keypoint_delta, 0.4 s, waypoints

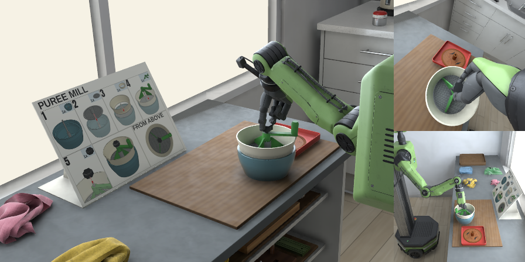R 162 614 1440, -28 96 -7, 62 24 75, 14, tips 14 26 124, 16 66 125, 7 43 65, -10 41 57. Base. Camera 764, -2 40 92, 100 5 0

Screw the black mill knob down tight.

R518508469468486570456480545t505519495i503482494m500501498r500500500 B500500500
